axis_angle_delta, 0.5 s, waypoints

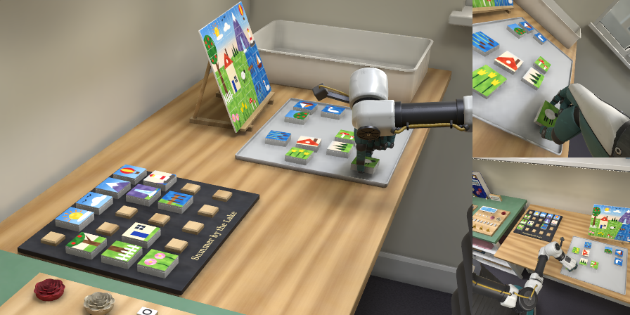R 300 -600 29, 0 0 -100, -21 -98 0, 29, tips 15 16 124, 15 76 126, 6 44 68, -9 40 61, -21 40 54. Base. Camera 297 859 686, 17 -89 -42, -98 -20 3

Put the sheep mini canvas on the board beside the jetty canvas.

position: 4.0 3.7 3.5; rotation: 0.02 -0.05 1.00 10.2; gripper: 1.4; thumb: 0.0 0.8 -0.1; index: 0.0 -0.7 -0.1; middle: 0.0 0.1 -0.2; ring: -0.1 0.2 -0.2; little: 0.0 0.0 0.0
base: 0.0 0.0 0.0
